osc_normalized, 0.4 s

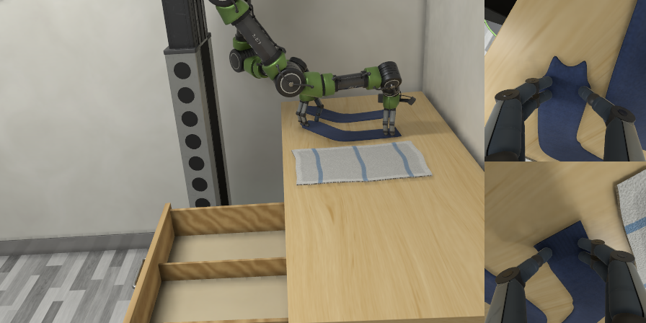R 612 -26 799, 0 -1 -100, -22 -98 1, 39, tips 0 -29 146, 12 28 147, -12 28 147. L 315 73 802, 0 0 -100, 69 72 0, 40, tips 0 29 146, 12 -28 147, -12 -28 146. Base. Camera 455 -1902 1597, -19 88 -43, 98 17 -10

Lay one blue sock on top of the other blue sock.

[-0.001, -0.001, -0.022, 0.000, 0.000, 0.000, 0.37, 0.000, 0.000, 0.000, 0.000, 0.000, 0.000, 0.000, 0.000, 0.000, 0.000, 0.000, -0.014, 0.000, 0.000, 0.000, 0.36, 0.000, 0.000, 0.000, 0.000, 0.000, 0.000, 0.000, 0.000, 0.000, 0.000, 0.000, 0.000]
